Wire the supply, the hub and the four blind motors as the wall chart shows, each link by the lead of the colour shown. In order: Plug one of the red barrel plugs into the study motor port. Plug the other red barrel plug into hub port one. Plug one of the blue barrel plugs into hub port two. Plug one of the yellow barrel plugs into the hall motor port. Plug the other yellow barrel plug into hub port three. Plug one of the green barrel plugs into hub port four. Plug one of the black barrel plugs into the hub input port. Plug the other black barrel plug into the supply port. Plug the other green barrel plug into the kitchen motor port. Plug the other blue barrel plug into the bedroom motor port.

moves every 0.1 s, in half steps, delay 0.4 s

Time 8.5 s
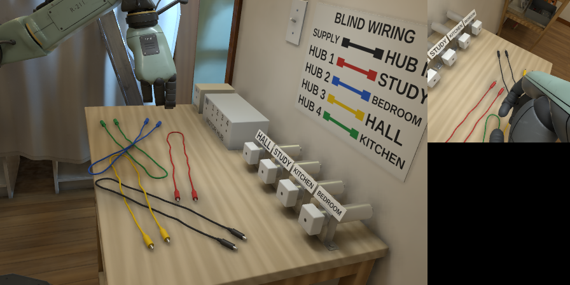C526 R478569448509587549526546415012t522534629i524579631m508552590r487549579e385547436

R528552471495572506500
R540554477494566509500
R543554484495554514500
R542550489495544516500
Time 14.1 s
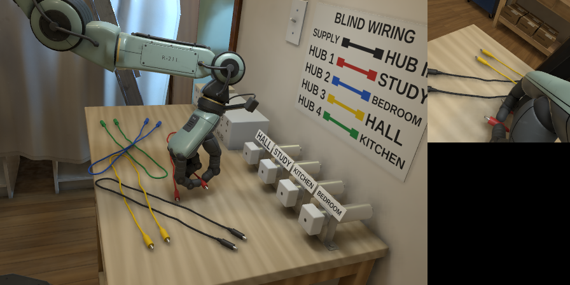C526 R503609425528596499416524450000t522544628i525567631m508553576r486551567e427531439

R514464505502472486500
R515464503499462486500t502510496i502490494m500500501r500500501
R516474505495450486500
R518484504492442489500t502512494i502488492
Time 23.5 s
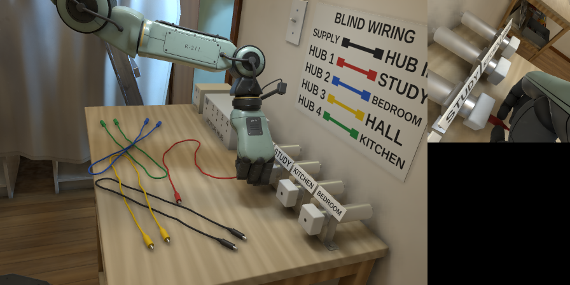C526 R532607435497597525526525407002t522540629i525570630m508552589r486548579e439522441

Rt503520489i504481488r500500496
Rm500500496
Rt503520490i504481489m500500496r500500497
Rm500500496r500500497
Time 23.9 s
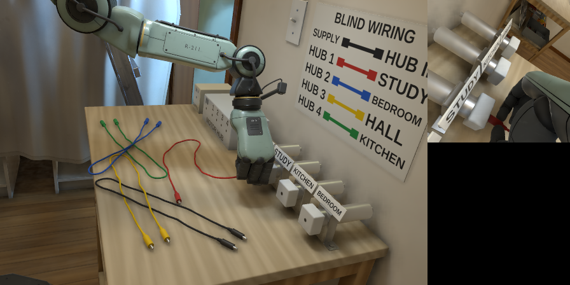C526 R532607435497597525526525407000t522541629i524568630m508552589r486548579e439522441

Rm500500496r500501497
Rt503519489i504481488m500500496r500501497
hold
R501498502m500501497r500501497
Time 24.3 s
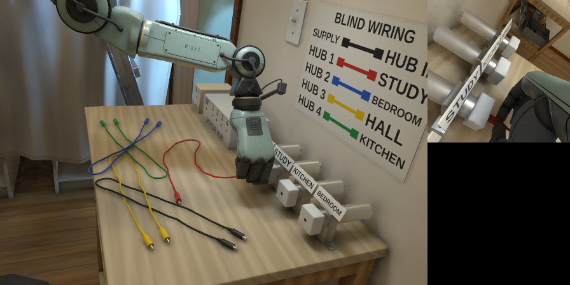C526 R532607435497597525526525407000t522543628i525566630m508552584r486548575e439522441

R502496503
R506496508
R512494513i504481487m500501499r500502498
R519494515
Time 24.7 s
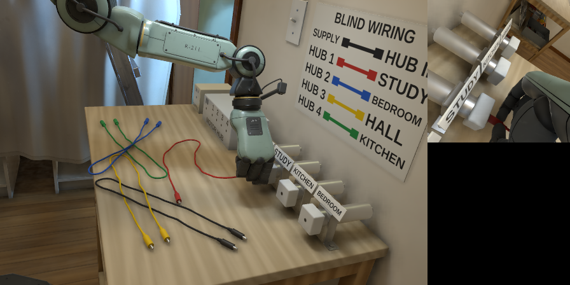C526 R532607435497597525526525407000t522543628i525566630m508552579r486549571e439522441

R525494516
R525496513
R520498510
R508498507
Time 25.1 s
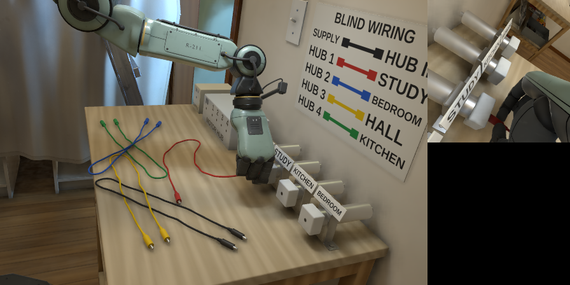C526 R532607435496597525526525407000t522544628i525567630m508554577r486551568e440521441

R501498504
hold
R502500506
R502498506
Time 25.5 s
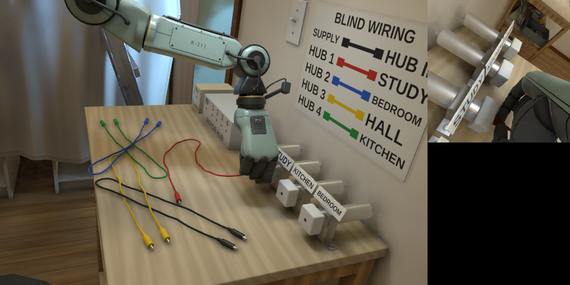C526 R534607435496597525525525406000t520544627i525567630m508554576r486552567e443518441

hold
hold
R504500505t503514493i503485491
R502500503t501505498i501494498
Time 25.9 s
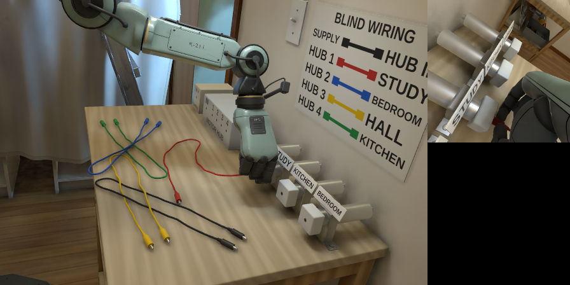C526 R533607435497597525526525407000t521544627i525567630m508554576r486552567e441519441

R501500502t500499500i501500500
Ri500500499
R500502500i500500499
Rt501499500i500500499
R500498500t501497500i500502500
R499494498t501492502i499508500m500499504r500498503
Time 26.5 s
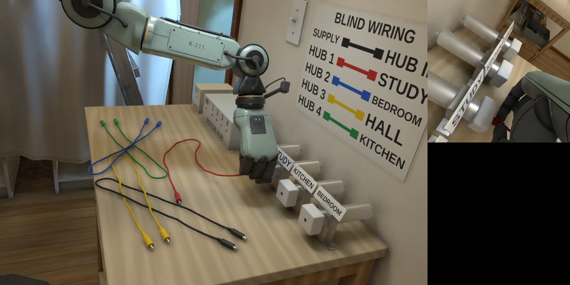C526 R534606435497597525526525407000t520543628i525568631m508554576r486552567e441520441

R494486495500500497500t501492501i498510500m500500507r500497507
R484478489502502496500t501496501i499506500m500500507r500497508
R469476486504504495500t501501500i500501500m500500507r500499507
R459476483504506492500m500499506r500500505
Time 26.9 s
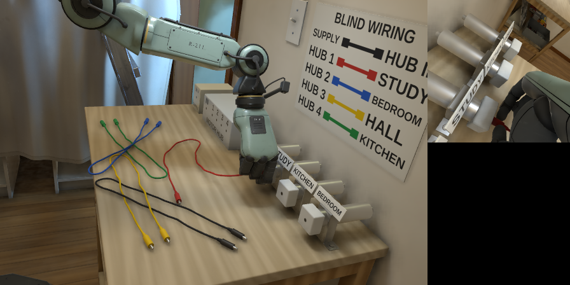C526 R534606435497597525526525407003t521540628i525570631m508554576r486552567e441520441

R452480484507510490500t500501500i500499500
R444480482513518490500m500499502r500500502
R433482481520528493500m500500501
R425482481524538492500
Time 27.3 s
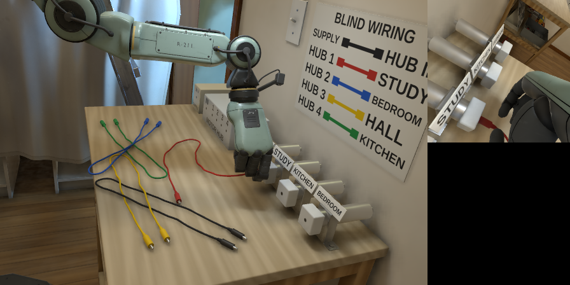C526 R529601433501596526525525407011t522535629i524578631m508553586r486548577e433526439

R414482483526550491500m500500501
R411486485524562489500
R418492492517568492500
R428498497508570497500
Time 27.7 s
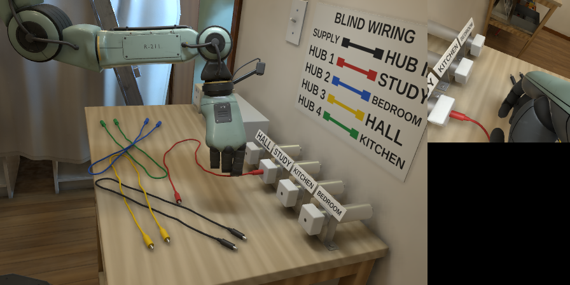C526 R517597429514592535511534407010t522536629i523577631m508553589r486549579e417537436

R436502501503572500500
R442506504499570506500
R455510507497566512500
R473518511496562518500
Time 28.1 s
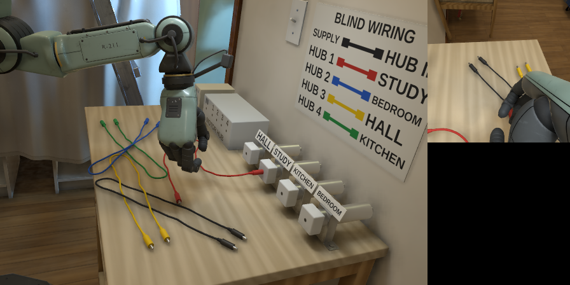C526 R499593427539585536472548416010t522536629i523577631m508552590r486549579e399544434

R490528513495554526500
R501538514493544530500
R504546512493528530500
R502546506494514525500
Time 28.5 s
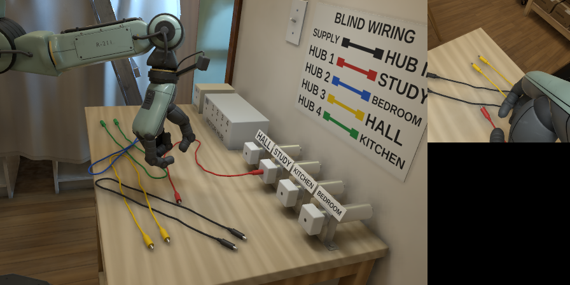C526 R488595427547587512432544441010t522536629i523577631m508552590r486549579e394546436

R501536502496506518500
R500524500497502510500
hold
hold
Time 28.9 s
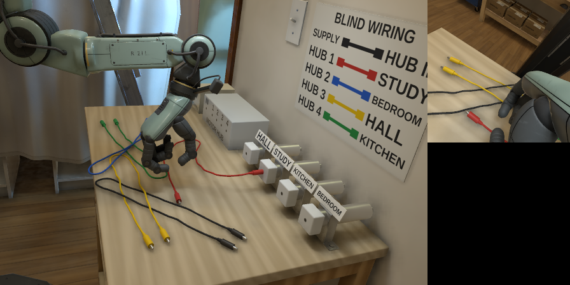C526 R487604429529596495411525461010t522536629i523577631m508552590r486549579e409541439

hold
R506508485504500509500
R514514472511500517500
R517516469511502517500
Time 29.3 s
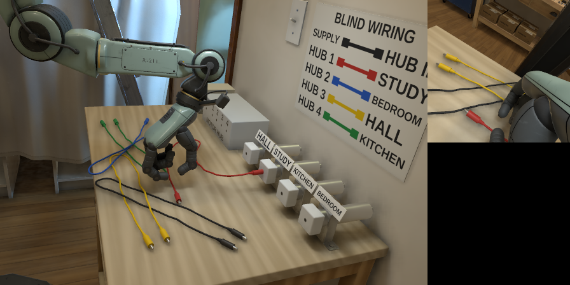C526 R487609429523597493409519463010t522536629i523577631m508552590r486549579e416538440

R515518471508502517500
R513518475508502517500
R509520486504500515500
R504522495498500511500
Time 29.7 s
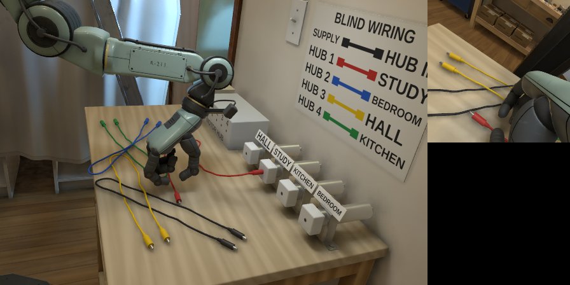C526 R489611425515599498408513464010t522536629i523577631m508552590r486549579e421535438

R500520500498500507500
R500514500498500504500
R500508500500500503500
hold
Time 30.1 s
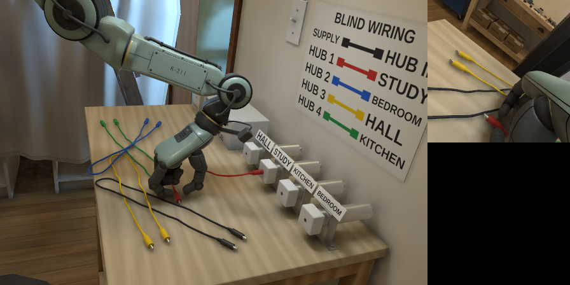C526 R491616421503600501407503465010t522536629i523577631m508552590r486549579e436525435

hold
hold
Rt500502500i500498501
Rt500504500i500496501
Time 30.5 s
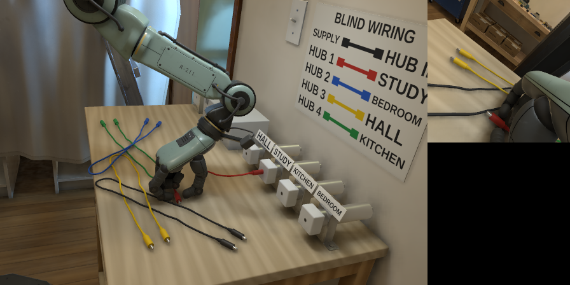C526 R490618421500600500406500465009t522536629i524577630m508552590r486549579e445516435

hold
Ri500496501
Ri500496501
Rt500501500i500496501
Rt500503500i500496501
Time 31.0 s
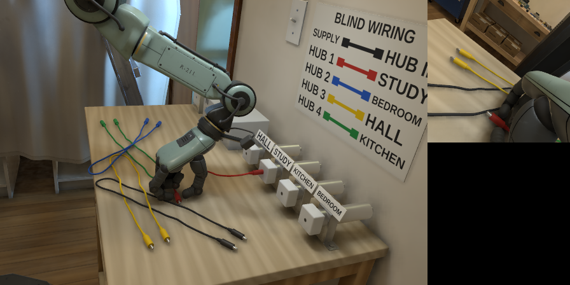C526 R490618421500600500406500465007t522538628i524575630m508552590r486549579e445516435

Rt500503500i500496501
Rt500504500i500496501
Rt501502499i501497499
Rt502511495i502490495m500500497r500500497
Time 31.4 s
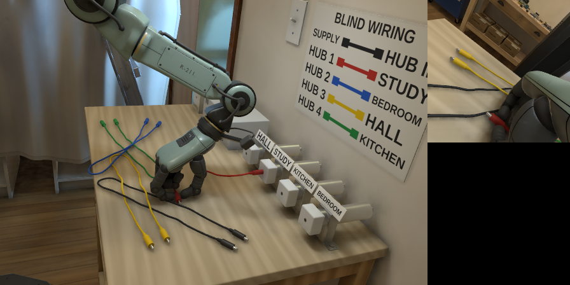C526 R490618421500600500406500465002t522540628i524571630m508552590r486549579e445516435

Rt503518490i504483490m500499496
R500502500t503520488i504481489m500500496r500500496
R500498500500500497500t503519489m500500496r500500497
R500490500502500493500i504481489m500500496r500500497
